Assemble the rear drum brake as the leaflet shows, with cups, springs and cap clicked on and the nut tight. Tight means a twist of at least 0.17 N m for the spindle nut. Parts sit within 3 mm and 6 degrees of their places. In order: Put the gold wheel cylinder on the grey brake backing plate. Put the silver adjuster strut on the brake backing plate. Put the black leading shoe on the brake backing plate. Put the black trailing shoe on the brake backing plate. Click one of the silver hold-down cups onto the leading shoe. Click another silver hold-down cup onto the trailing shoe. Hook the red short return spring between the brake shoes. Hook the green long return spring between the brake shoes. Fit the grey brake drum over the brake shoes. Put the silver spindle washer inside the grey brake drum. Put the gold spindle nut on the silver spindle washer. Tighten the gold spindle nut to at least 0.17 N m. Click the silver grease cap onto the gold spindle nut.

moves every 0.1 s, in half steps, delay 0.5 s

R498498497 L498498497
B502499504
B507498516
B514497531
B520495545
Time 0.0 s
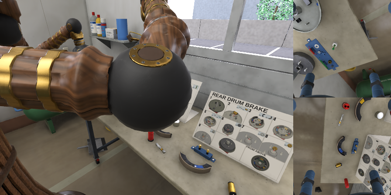C528 R507557403501599514599497515195t500390679i609500679m500609679r391500679e502520294 L408582490514599503446510417195t500610679i610500679m500390679r390500679e308560507

B525494556
B529493564
B531493569
B531493570
B529494567
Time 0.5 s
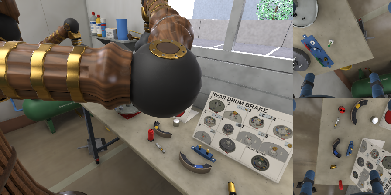C528 R507556416500599514597497524195t500390679i609500679m500609679r391500679e512520308 L401582495513599504453510412195t500610679i610500679m500390679r390500679e301560503

B526494560
B522495550
B517496537
B510497523
hold
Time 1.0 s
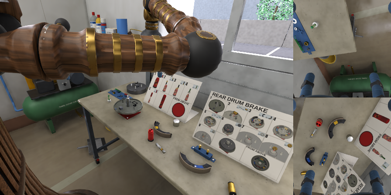C528 R504557456496599513588497548195t500390679i609500679m500609679r391500679e535520352 L381582505512599507477510403195t500610679i610500679m500390679r390500679e281561487

hold
hold
hold
hold
hold
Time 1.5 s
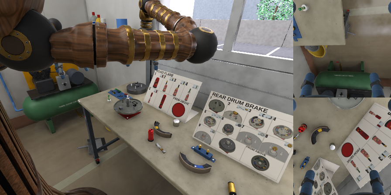C528 R498557474494599512581497558195t500390679i609500679m500609679r391500679e542520375 L370582508511599508489510401195t500610679i610500679m500390679r390500679e273561477

hold
hold
hold
hold
Ri501500500r499500500
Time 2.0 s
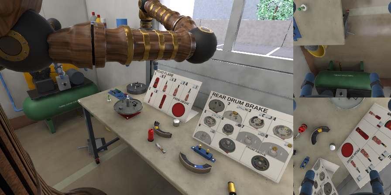C528 R498557474494599513582497558195t500390679i609500679m500609679r391500679e542520375 L370582508511599508489510401195t500610679i610500679m500390679r390500679e274560478

Ri508500497r492500497
Ri521500490r479500490
Ri524500487r476500487
Ri522500486r478500486
Ri516500489r484500489
Ri511500492r489500492
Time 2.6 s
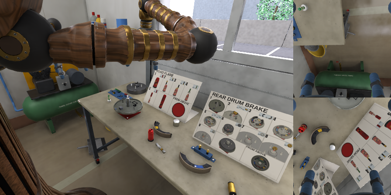C528 R498557474494599513582497558195t500390679i610500679m500609679r390500679e542520375 L370582508511599508489510401195t500610679i610500679m500390679r390500679e274560478

Ri507500494r493500494
hold
R506504494t500504500m500496500e503496493 L494494501
R522518487503498498500t500509500m500491500e513480471 L478480513502500503500
R539532476509496492500t500512500m500489500e519488451 L456466527504500507500
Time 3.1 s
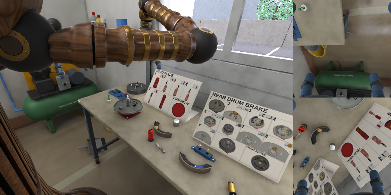C528 R498557474494599513582497558195t500390679i641500662m500609679r359500662e542520374 L370582508511599508489510401195t500610679i610500679m500390679r390500679e274560478

R556548461517496482500t500510500m500489500e524518424 L434458542508500509500
R568558450527496474500t500507500m500489500e525538398 L420458553513498513500e475474485
R570560441530496468500t500505500m500489500e520556387 L413466557520498514500e478492471
R568558438528494465500t500505500m500489500e511564388 L410474559527498514500e474498457
R563556438521494466500t500506500m500489500e504552395 L408478560533498515500e470498446
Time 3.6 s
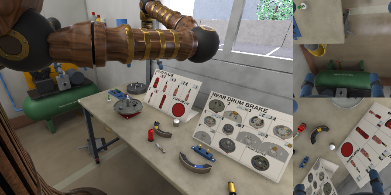C528 R501559473496599514581495559185t500397679i646500657m500602679r354500657e545518368 L367579510509599509489510401195t500610679i610500679m500390679r390500679e271556477

R563554438512494469500t500507500m500489500e500532404 L408482560535498516500e469498437
R564554436501494478500t500508500m500489500e498518415 L408488560533498515500e473502437
R565554433492492486500t500508500m500489500e497510422 L407490563524496513500e493528453
R565552433488492488500t500508500m500489500e495504426 L407492563512496512500e503528475
R563552431489492490500t500508500m500488500e491500428 L408496565503498510500e500506488
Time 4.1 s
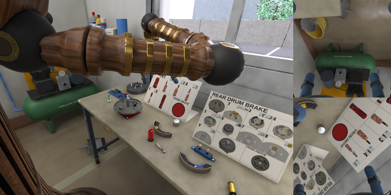C528 R520575460521590537571460557157t500409679i646500657m500585679r354500657e549531338 L344570527499597526488526404195t500610679i610500679m500390679r390500679e263553466

R561552428489492490500t500508500m500488500e490498426 L407496566501498509500e505510501
R559550424488492488500t500508500m500488500e489496432 L407498563501496509500e506512506
R558548425488492488500t500509500m500487500e487494436 L411502561503498510500e507508503
R555548425488492491500t500511500m500487500e486492438 L418506557505498509500e514522503
R554550423488492491500t500512500m500494500e485490441 L437506543506498506500e514524503
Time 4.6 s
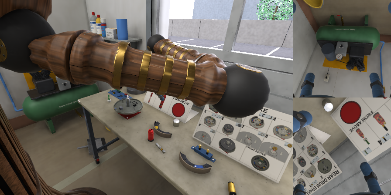C528 R538590442534587537559450564128t500421679i646500657m500569679r354500657e547534315 L318567546488589544485542410195t500610679i610500679m500390679r390500679e259556455

R554550423488490491500t500512500m500494500e484488442 L460506527
R553548421487490489500t500513500e482492448 L481502511505498504500
R552550419486492492500m500498499e483492452
R549550419486492492500t500511496i497500503m500483494r503500503e483490457
R547548420486492492500t500503500i501500500m500499500r499500500e483488457
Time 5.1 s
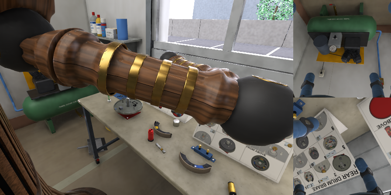C528 R555604422539587530548452574094t500436679i646500657m500550679r354500657e543532296 L294568563481588544484541410195t500610679i610500679m500390679r390500679e261560455

R546550418487492494500t500505499i499500501m500494499r501500501e482488459
R544550417486492497500t500499502i501500499m500508503r499500499e484488465
R541550417484492500500m500505501e488484472
R540550415483492510500t500499501e491480477
R540550415482492528500e489502481
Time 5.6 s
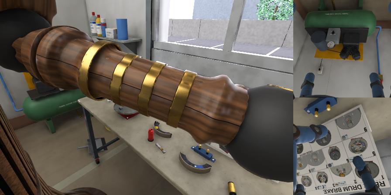C528 R569619400544587523537459584065t500454677i645500658m500539676r355500658e538529282 L290568566479587546484543411195t500610679i610500679m500390679r390500679e261561455

R539548418482492544500e487528487
R535548423484492552500e487556498
R531548423487492552500e494562513
R522550424491492543500
R515548428495494531500
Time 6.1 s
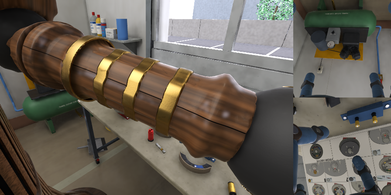C528 R581633377539591513530474592071t500454679i646500658m500545679r354500657e534527274 L290569566479587546484543411195t500610679i610500679m500390679r390500679e261561455

R508542451496496516500
R501536478
R499522494498500501500
hold
R497500499
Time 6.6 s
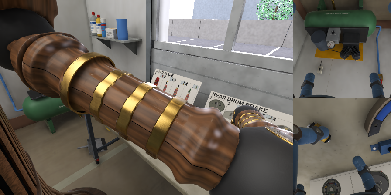C528 R587648355496600504529497596071t500454679i646500657m500545679r354500657e532539275 L291568566479586546484543411195t500610679i610500679m500390679r390500679e261561455

hold
hold
hold
L498498497
R499498498
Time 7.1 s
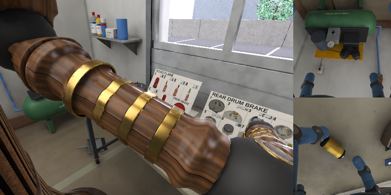C528 R588654351490599503528500596071t500454679i646500657m500545679r354500657e531543276 L290568566479586546484543411195t500610679i610500679m500390679r390500679e261561455

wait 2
R502496487
R505496478
R505502478
R503510482
R501508490
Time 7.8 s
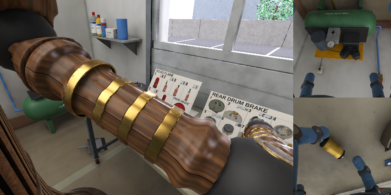C528 R588654351491600503528500596071t500454679i646500657m500545679r354500657e531543276 L290568565479586546484543411195t500610679i610500679m500390679r390500679e261561455

hold
hold
hold
R499514498e505502509
R499528498500498500500
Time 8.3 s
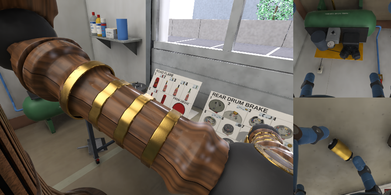C528 R589655346491600503528500596071t500454679i646500657m500545679r354500657e530543275 L290568565479586546484543411195t500610679i610500679m500390679r390500679e261561455

R500534500
R500530500t500503500m500498500 L499498498
R499534498t500509500m500492501
R499534498t500511500m500491501
Rt500512500m499490501
Rt500502499m499497500
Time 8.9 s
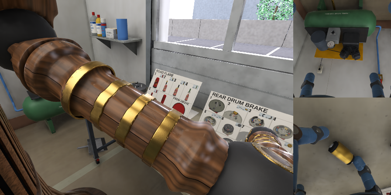C528 R589659346490600502527500596071t500455679i646500657m500545678r354500657e531544276 L290568565479587546484543411195t500610679i610500679m500390679r390500679e261561455

Rt500504498i495500504m499491497r505500505
R496534498t500509496i492500506m499484494r508500506
R496530498t500513496i492500506m499481493
R498516501i492500506m499485495r510500508
R497496507i492500506r507500505
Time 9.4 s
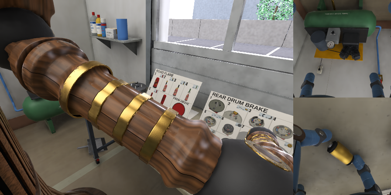C528 R589659346491600502527501596056t500463678i646500657m501539678r354500657e531545277 L290569566479587546484543411195t500610679i610500679m500390679r390500679e261561455

R489476516505498501500t500503501i492500505m499495500r508501506
R477460528504496500500t500503500i492500505m499496500e502476492
R481468519t500504500i492500505m500496500
R490486506t500491505i500500501m500514508r495500496
Ri515500490r486500489
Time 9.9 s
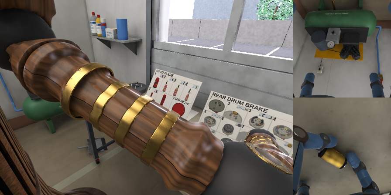C528 R589660346492600501528501596025t500476672i636500665m501521670r363499665e531545276 L290568565479587546484543411195t500610679i610500679m500390679r390500679e261561455

Ri516500489
R499500498500500500500t500496502i515500489r487500490
R499490498t500493501m500508501
R501476497t500488501m500512501
R510460489500496500500t500487500m500513500r495500495
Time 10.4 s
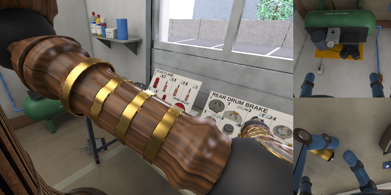C528 R586654350492600502526500597029t500474676i628500670m500523675r371500671e531542275 L290568565479587546484543411195t500610679i610500679m500390679r390500679e261560455

R520450479501492502500t500492500
R530464468499490503500r496500497
R537490461499492503500e505490504
R527512472499494503500e507502512
R512524488e501512509
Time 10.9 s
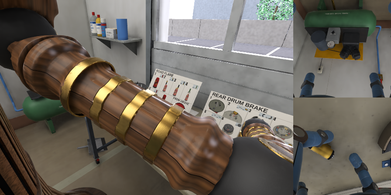C528 R586651350492600502525500597059t500460679i646500658m500539679r357500661e531539274 L290568566479586546484543411195t500610679i610500679m500390679r390500679e261560455

R501520497e499514505
Re498506501
hold
hold
R497514499500502500500
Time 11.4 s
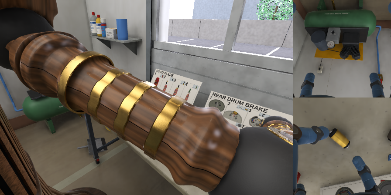C528 R594647343490599502518500598071t500455679i646500658m500545679r354500657e532538274 L290568565479586546484543411195t500610679i610500679m500390679r390500679e261560455

R496530498
R498536497
R499530498t500502500m500498500e501512509
R500518500t500508500m500492500
R499506498t500512500m500489500
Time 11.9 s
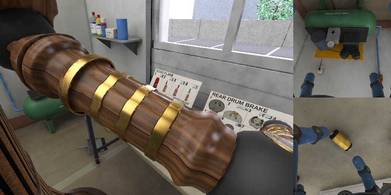C528 R594649342490600502519500598071t500455679i646500658m500545679r354500657e531539275 L290568565479586546484543411195t500610679i610500679m500390679r390500679e261560455

Rt500508500m500492500
Rt500503499i498500501m500494498r502500502
Rt500508496i494500505m500486494r507500506
Rt500514493i492500506m500478490r507500506
R499496498i492500506r508500506
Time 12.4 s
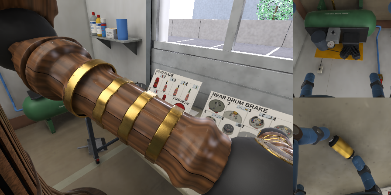C528 R594656342490599502519500598062t500460679i646500658m500541679r354500657e531543277 L290568565479586546484543411195t500610679i610500679m500390679r390500679e261560455

R499484498t500515494i492500506m500478491r508500506
R497470502i492500505r508500506
R488464514501500497500i492500505r508500505
R473460533501496495500i492500505r508500505
R455456560501492490500i492500505m501478490r508500505e502474492
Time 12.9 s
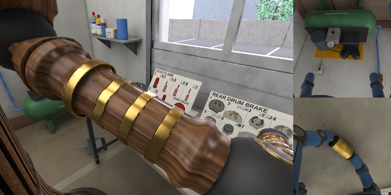C528 R594657342490600502519500598053t500464678i639500663m500537678r360500662e531543276 L290568565479586546484543411195t500610679i610500679m500390679r390500679e261560455

R437454585502490485500i492500504r508500505e505472497
R427458596504488479500i492500504r509500505e509474504 L497500499
R425464597505486481500i493500504e512484512
R425470597504486488500e518498529
R426472598505484492500i496500502m499478490r504500501e524500544
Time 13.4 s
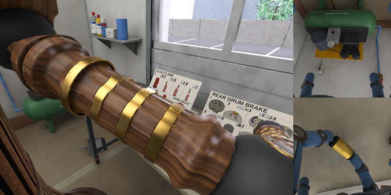C528 R590648348494600502517499598053t500464678i627500671m500537679r372500670e531537274 L290568565479586546484543411195t500610679i610500679m500390679r390500679e261560455

R427476600503482498500e529502555
R427478600503482501500e530504566
R426482601501480502500e531506575
R426484598501480502500e529508578
R426484598503480501500e526510585
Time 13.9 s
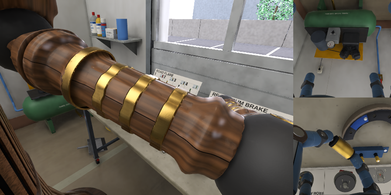C528 R571639375509599505505495600053t500464678i617500676m501537678r381500676e535534279 L290568565479586546484543411195t500610679i610500679m500390679r390500679e261560455

R426484598503478501500e524508593
R425488599501478502500e521508597
R427490600501480502500e517510605
R427490600503480501500e510510606
R427490600503478501500e504510607
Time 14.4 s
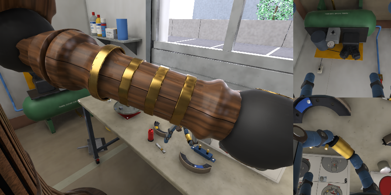C528 R551634403509599508487493599053t500464678i615500677m500537678r384500677e544535300 L290568566479587546484543411195t500610679i610500679m500390679r390500679e261560455

R426492598503478501500e499508610
R426492598503480501500e493508612
R426492598503480501500e487506611
R426494598503480501500e480508613
R428496597503480501500e472510613
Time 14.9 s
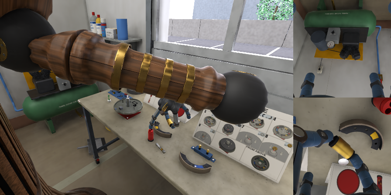C528 R531631432506599510467493594053t500464678i615500677m500537678r384500677e548537329 L290568566479587546484543411195t500610679i610500679m500390679r390500679e261560455

R428496597503482501500e465508612
R427496600499484503500e457504618
R429498599496484505500e447504621
R431500598490484506500e434502627
R431498598484486508500e417510630
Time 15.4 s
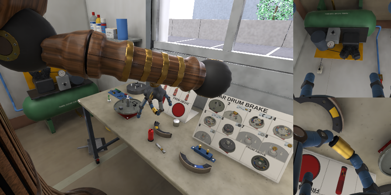C528 R511630461503599511449492586053t500464678i615500677m500537678r384500677e544539360 L290568566479587546484543411195t500610679i610500679m500390679r390500679e261560455

R433500594484488508500e406516623
R435502589485490507500e397520612
R451508565490492503500
R471520536
R490516515
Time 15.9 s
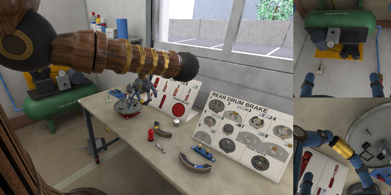C528 R491630489497600504436495577053t500464678i615500677m500537678r384500677e528540394 L290568566479587546484543411195t500610679i610500679m500390679r390500679e261560455

hold
hold
R501498497m501478490
R499498498
R500504496502498499500
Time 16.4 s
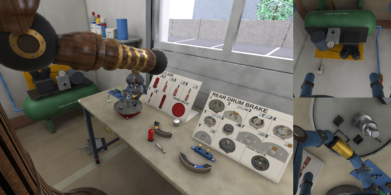C528 R478634507493599492431501572053t500464678i615500677m499537679r384500677e509544413 L290569566479587546484543411195t500610679i610500679m500390679r390500679e261560455

R501510495503498498500
R503516493503498498500
R502516492504498500500
R500510493504498500500
hold
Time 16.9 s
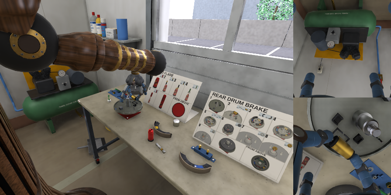C528 R478635508493600494431500572053t500464678i615500677m500537679r384500677e509545412 L290568566479587546484543411195t500610679i610500679m500390679r390500679e261560455

hold
hold
hold
hold
R501498495
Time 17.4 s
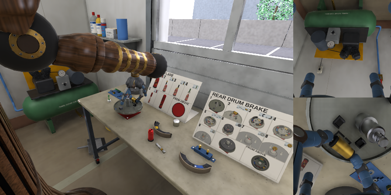C528 R478639507495600497430499571053t500464678i615500677m500537679r384500677e510547410 L290568566479587546484543411195t500610679i610500679m500390679r390500679e261560455

hold
hold
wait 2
R501500497
R501504497
R499508498
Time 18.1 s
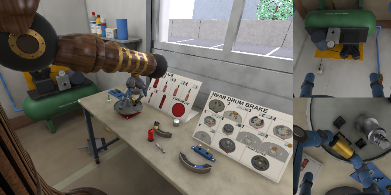C528 R478639507495600497430499571053t500464678i615500677m500537679r384500677e511547410 L290568566479587546484543411195t500610679i610500679m500390679r390500679e261560455

R499508498
R501506497
R500504496
R500504496t500515493m499479491
hold
hold
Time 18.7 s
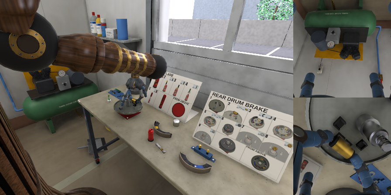C528 R478641507495600496430499571053t500464679i615500677m500537678r384500677e510548410 L290568566479587546484543411195t500610679i610500679m500390679r390500679e261560455

R502502496
hold
R502500499499500498500
R500500500
R496502498
R497502495
R499502494
R500502493
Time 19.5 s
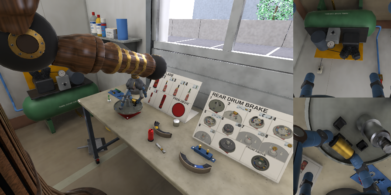C528 R478641507494600497430498571053t500464678i615500677m501536678r384500677e510548410 L290568566479587546484543411195t500610679i610500679m500390679r390500679e261560455

R501502495
hold
R501500497
hold
hold
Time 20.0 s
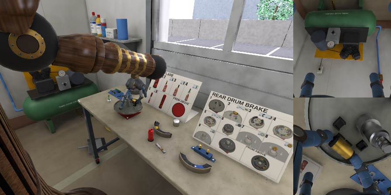C528 R478641507495600497430499571053t500464678i615500677m500536678r384500677e510548410 L290568566479587546484543411195t500610679i610500679m500390679r390500679e261560455

Rm500480492
R501502497
R501504497
hold
hold
R500496496
R500488496e498488508
R501488497
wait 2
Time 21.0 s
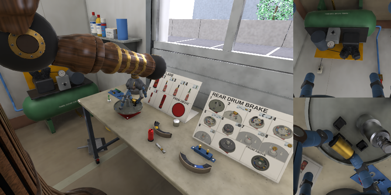C528 R478641507495600497430499571053t500464678i615500677m500536678r384500677e510548410 L290568566479587546484543411195t500610679i610500679m500390679r390500679e261560455

hold
R500498496498500501500
R501500497494500506500
R502502499490500511500
R502502499
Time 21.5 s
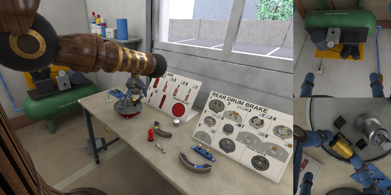C528 R478640507495600496430499571053t500464678i615500677m500537678r384500677e510547411 L290568566479587546484543411195t500610679i610500679m500390679r390500679e261560455

R499504498497500502500
R500504496
R500504496
R500504496
hold
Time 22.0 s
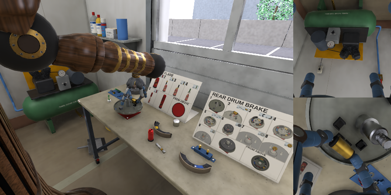C528 R478640507490599491430499571053t500464678i615500677m500537678r384500677e507548413 L290568566479587546484543411195t500610679i610500679m500390679r390500679e261560455

hold
Rt500511495m500484493
Rt500504498m500494498
Rt500499500m500501500
Rt500499500m500501500
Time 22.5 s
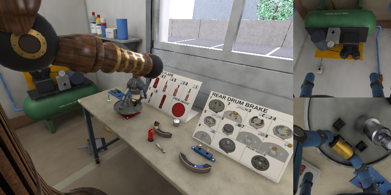C528 R478642507490599490430500571053t500464678i615500677m500537679r384500677e506548413 L290568566479587546484543411195t500610679i610500679m500390679r390500679e261560455

Rt500498500m500502500
Rt500498500m500502500
Rt500495500i507500497m500505500r493500497
Ri516500491m500504500r482500490
Ri517500491r480500489
Ri516500490r481500487
Ri514500491r486500490
Ri512500491r491500493
Ri508500493r495500496
Rt500499501i504500496r498500498
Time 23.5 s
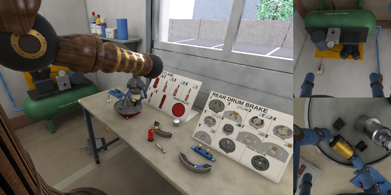C528 R478642507490599490430500571066t500457678i625500672m500543679r373500671e506548413 L290568566479587546484543411195t500610679i610500679m500390679r390500679e261560455

R501488497t500494501m500505500
R501470497t500490500m500510500
R512454488506508499500t500491500i501500499
R533448470513522494500e563480453
R546454453520534490500e581484425
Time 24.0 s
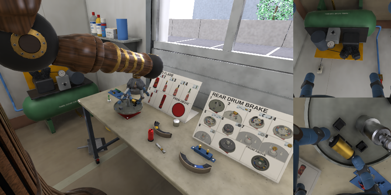C528 R478642507490599490430500571067t500457678i644500659m500544679r355500659e506548413 L290568566479587546484543411195t500610679i610500679m500390679r390500679e261560455

R541470445527538491500e581500409
R533482443532538490500
R529486440534538491500
R527490432538546493500
R528494422544554495500
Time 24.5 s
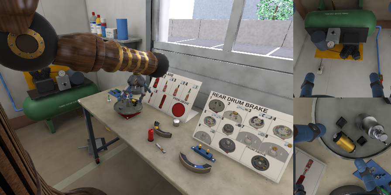C528 R483632503493600498438497578087t500447679i646500657m500553679r354500658e520544402 L290569566479587546484543411195t500610679i610500679m500390679r390500679e261560455

R530496411542564503500
R530500402536572513500e498592361
R529504401527578521500e477594374
R527508402518580529500e459594387
R527512402512580535500e446592392
